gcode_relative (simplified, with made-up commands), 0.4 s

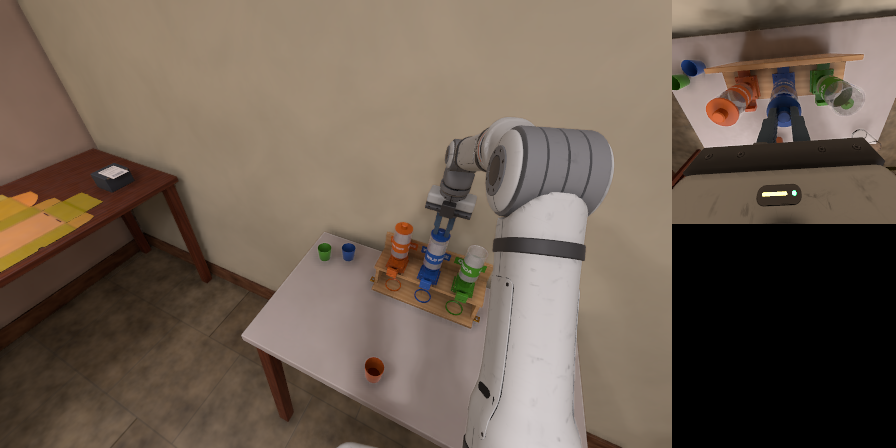R 670 0 304, -1 0 -100, -27 -96 0, 18. Base. Camera 7 166 856, 75 14 -65, 19 -98 0

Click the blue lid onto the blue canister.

G91 G1 X-0.6 Y-0.2 Z-12.3 A0.0 B0.0 C0.0 S0.0
